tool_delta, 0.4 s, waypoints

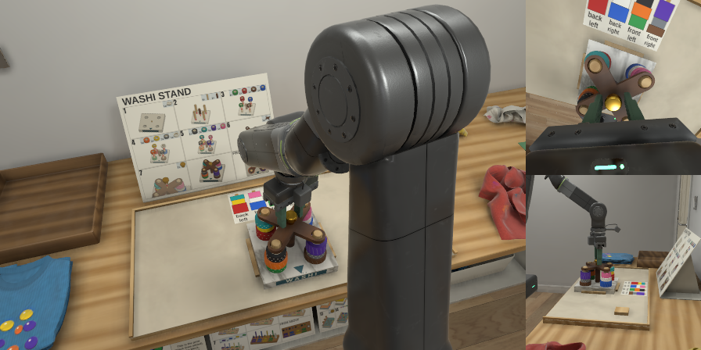R 40 604 513, 0 100 0, 80 0 60, 38. Base. Camera 741, -2 68 73, 100 3 0

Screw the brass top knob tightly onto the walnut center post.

R498500499500500427500 B500500500
